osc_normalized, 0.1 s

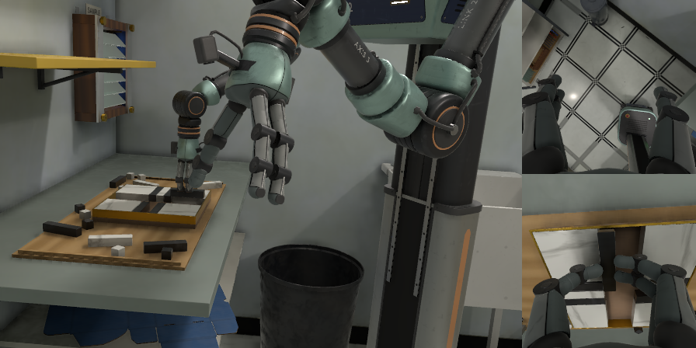R 271 -486 65, 0 0 -100, 57 82 0, 14, tips 0 -17 130, 12 14 131, -12 14 131. L 546 243 289, 36 16 -92, 3 -99 -16, 126, tips 0 75 145, 12 -74 147, -12 -74 147. Base. Camera 783 674 410, -53 -82 -22, -85 53 6

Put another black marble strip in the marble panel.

[-0.001, -0.002, -0.018, 0.000, 0.000, 0.000, 1.00, 0.000, 0.000, 0.000, 0.000, 0.000, 0.000, 0.000, 0.000, 0.000, 0.000, 0.000, 0.000, 0.000, 0.000, 0.000, -1.00, 0.000, 0.000, 0.000, 0.000, 0.000, 0.000, 0.000, 0.000, 0.000, 0.000, 0.000, 0.000]
